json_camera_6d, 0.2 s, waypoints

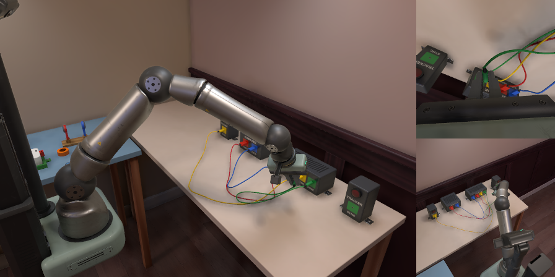R 281 139 1001, 41 63 66, -86 2 51, 9. Camera 698, -1 -89 -46
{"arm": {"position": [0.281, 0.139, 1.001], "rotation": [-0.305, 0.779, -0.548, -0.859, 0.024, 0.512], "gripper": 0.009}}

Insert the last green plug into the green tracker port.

{"arm": {"position": [0.320, 0.161, 0.975], "rotation": [-0.412, 0.756, -0.509, -0.784, -0.009, 0.621], "gripper": 0.000}}
